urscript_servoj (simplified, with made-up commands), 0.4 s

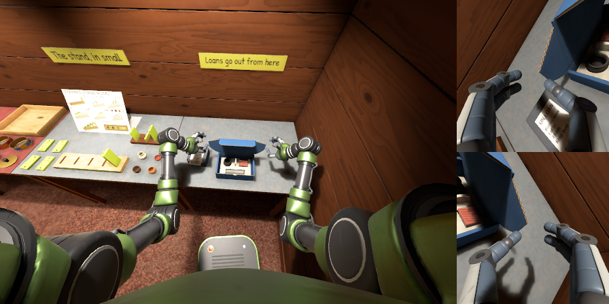R joints 22 8 103 40 -108 2, 606 -271 990, 78 31 -54, 62 -52 59, 36, tips 0 -27 146, 12 26 147, -12 26 147. L joints 2 16 92 38 -103 2, 657 104 991, 67 -51 -54, -73 -33 -60, 36, tips 0 27 145, 12 -26 147, -12 -26 146. Torso joints 691. Base. Head -3 56. Camera 105 -4 1685, 56 -3 -83, -6 -100 0
right: servoj([0.3769, 0.1370, 1.7980, 0.6913, -1.8781, 0.0292])
right: rq_move(182)
right: set_thumb([0.000, -0.027, 0.146])
right: set_index([0.012, 0.026, 0.147])
right: set_middle([-0.012, 0.026, 0.147])
left: servoj([0.0419, 0.2791, 1.6103, 0.6659, -1.8018, 0.0304])
left: rq_move(182)
left: set_thumb([0.000, 0.027, 0.145])
left: set_index([0.012, -0.026, 0.147])
left: set_middle([-0.012, -0.026, 0.146])
set_torso([0.691])
set_base([0.000, 0.000, 0.0000])
set_head([-0.0552, 0.9744])

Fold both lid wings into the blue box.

right: servoj([0.3432, 0.1531, 1.7551, 0.7149, -1.8941, 0.0278])
right: rq_move(203)
right: set_thumb([0.000, -0.022, 0.146])
right: set_index([0.012, 0.021, 0.147])
right: set_middle([-0.012, 0.021, 0.147])
left: servoj([0.0131, 0.2983, 1.5663, 0.6961, -1.8244, 0.0481])
left: rq_move(202)
left: set_thumb([0.000, 0.022, 0.145])
left: set_index([0.012, -0.021, 0.147])
left: set_middle([-0.012, -0.022, 0.146])
